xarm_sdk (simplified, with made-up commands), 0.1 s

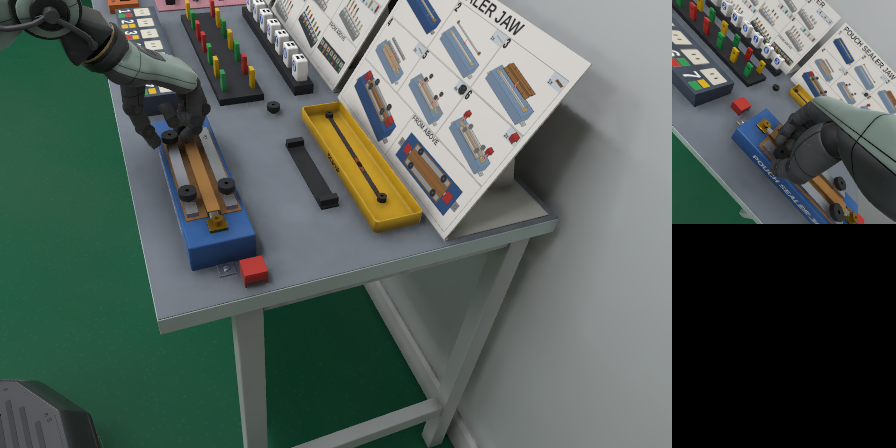R 549 34 875, 0 -1 -100, 100 10 0, 26, tips 20 34 149, 31 78 150, 9 79 150, -13 48 80. Base. Camera 375 -690 1361, 42 60 -68, 86 -51 7
arm.set_servo_cartesian([548.6, 34.3, 874.8, 179.9, 0.4, 95.7])
arm.set_gripper_position(189)
arm.move_thumb(19.6, 33.8, 149.0)
arm.move_index(31.0, 78.4, 150.4)
arm.move_middle(8.5, 78.6, 150.0)
arm.move_ring(-13.4, 48.3, 79.7)
base.move(0.0, 0.0, 0.0)

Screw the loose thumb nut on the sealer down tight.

arm.set_servo_cartesian([549.0, 33.8, 874.9, 180.1, -0.1, 108.2])
arm.set_gripper_position(188)
arm.move_thumb(19.8, 33.8, 149.1)
arm.move_index(31.1, 78.3, 150.4)
arm.move_middle(8.5, 78.5, 150.0)
arm.move_ring(-13.2, 48.5, 79.7)
